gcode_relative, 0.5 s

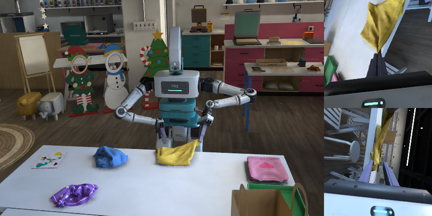R 417 -35 797, 93 36 -6, 7 0 100, 36. L 458 207 823, 70 -19 -69, -66 -55 -51, 3. Base. Camera 2219 349 1725, -91 -20 -35, -20 98 -4

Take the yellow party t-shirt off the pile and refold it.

T2 G91 G1 X-18.6 Y19.0 Z14.5 A8.0 B1.4 C-18.2 S0.0
